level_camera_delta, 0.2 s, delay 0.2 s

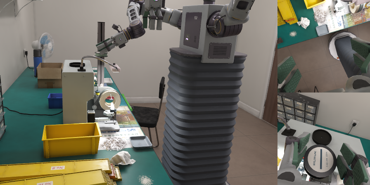R -200 176 1467, -85 50 -18, -21 0 98, 70. L 59 47 1201, 0 100 0, -23 0 97, 112. Camera 603, 1 27 96, 100 -5 0

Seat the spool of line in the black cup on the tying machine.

R469509493500500500490 L500500500500500500500
